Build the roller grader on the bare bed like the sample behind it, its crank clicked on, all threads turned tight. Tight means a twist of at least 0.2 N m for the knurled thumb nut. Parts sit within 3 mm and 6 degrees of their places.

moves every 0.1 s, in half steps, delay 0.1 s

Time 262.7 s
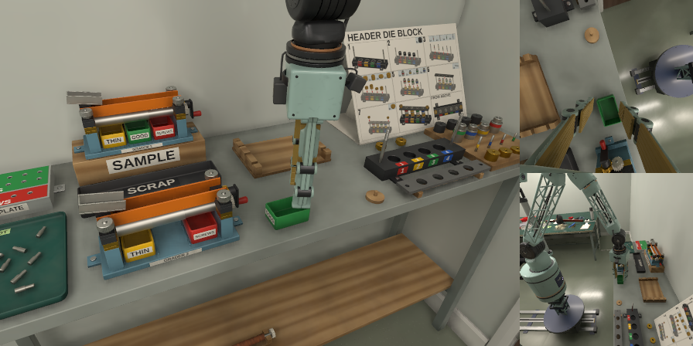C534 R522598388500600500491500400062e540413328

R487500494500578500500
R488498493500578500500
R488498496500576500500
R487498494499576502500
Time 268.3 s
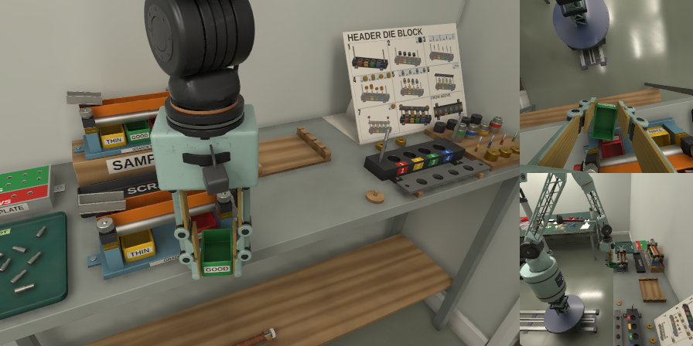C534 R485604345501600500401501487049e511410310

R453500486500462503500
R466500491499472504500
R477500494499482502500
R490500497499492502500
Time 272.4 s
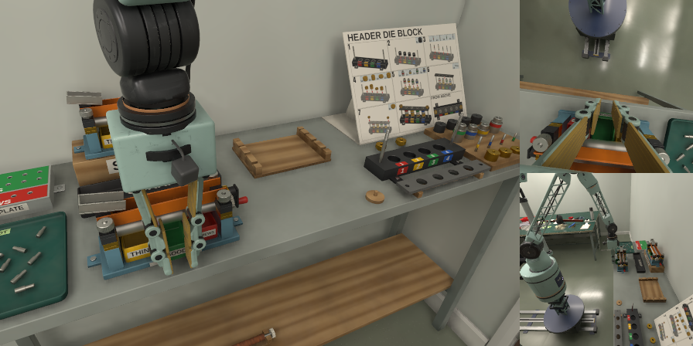C534 R470606350500600500409500459020e503414311

hold
hold
R499500504
R495500509
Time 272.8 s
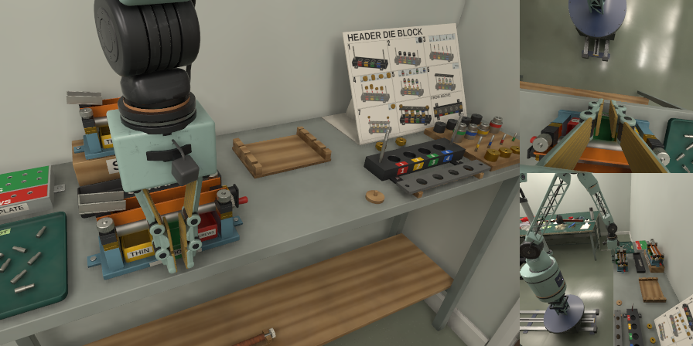C534 R470606350500600500409500459014e503414311

R494500513
R493500515
R493500515
R493502515
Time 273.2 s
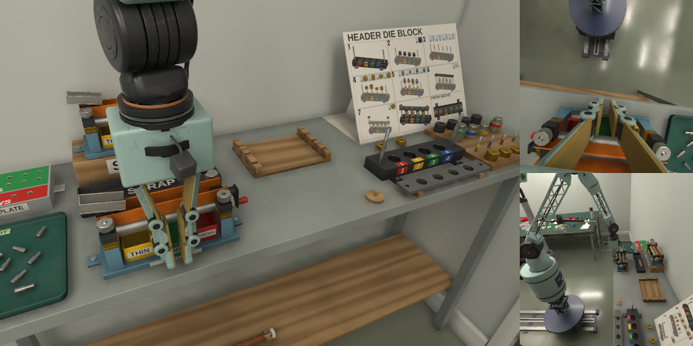C534 R469605353500600500409500459014e502415312

R493500515
R493500515
R496500512
hold
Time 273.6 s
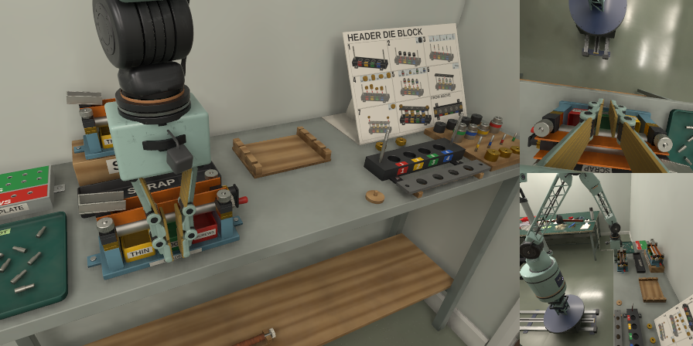C534 R468605356500600500409500459014e502417313

hold
hold
R506492482500500500507
R514478466
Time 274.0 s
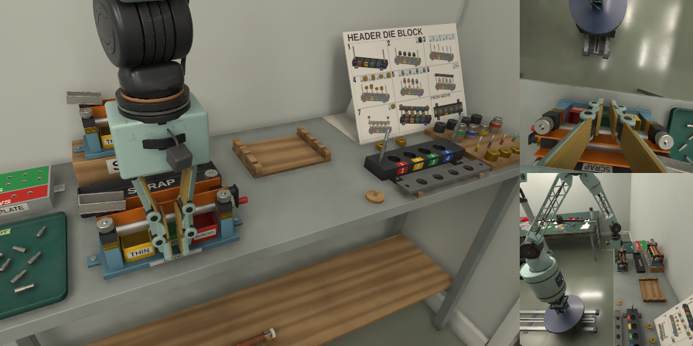C534 R468606357500600500409500459014e502417313

R518446458
R517418462
R517404462
R516406464
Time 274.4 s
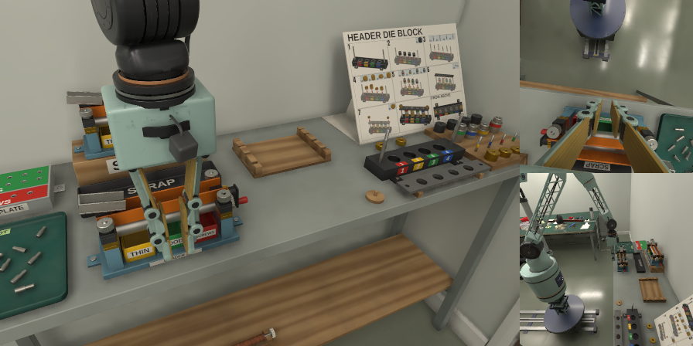C534 R471595349499600501409500459021e508407304

R515420468
R511436476
R508456483497500498500
R504472488
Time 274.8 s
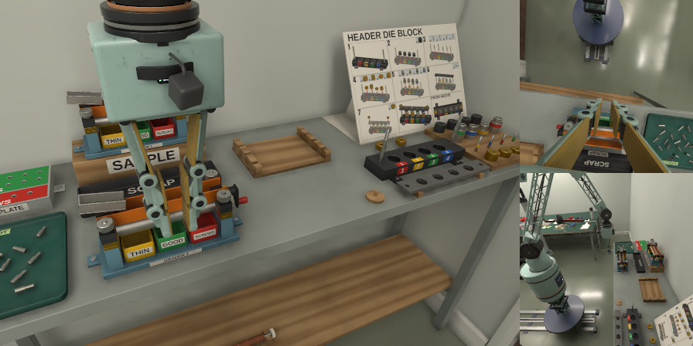C534 R474577342499600501409499459021e518395289

R501488496
hold
R500500500
hold
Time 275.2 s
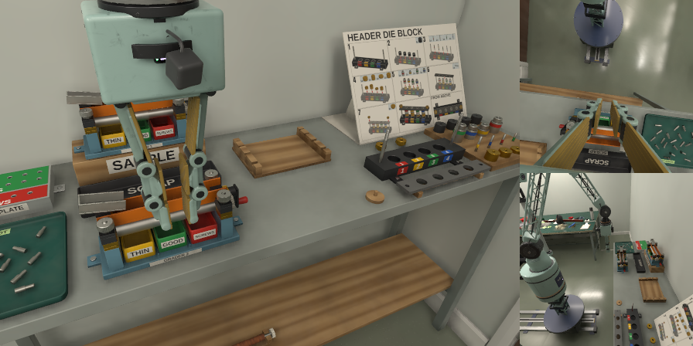C534 R475573341500600500409500459021e520394287

hold
hold
hold
hold
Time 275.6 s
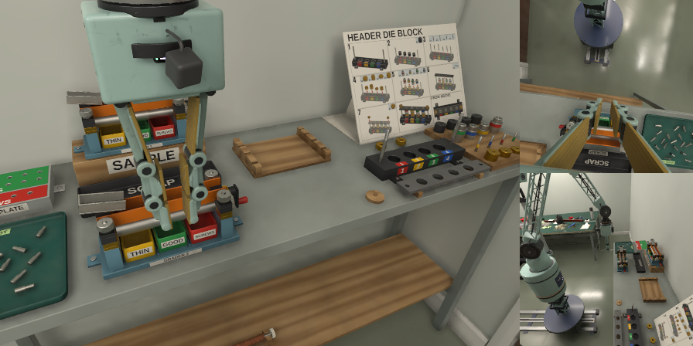C534 R475573341500600500409500459021e520394287

hold
hold
hold
hold
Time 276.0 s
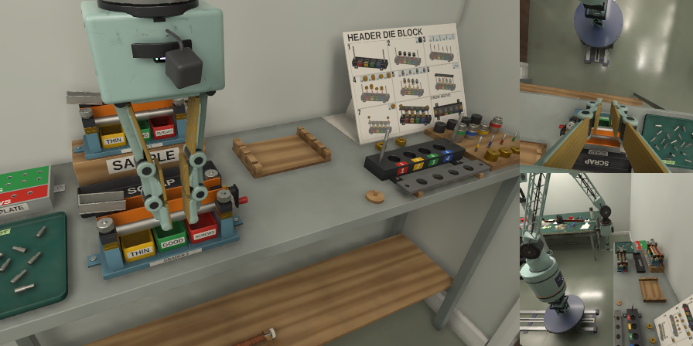C534 R475573341500600500409500459021e520394287

done
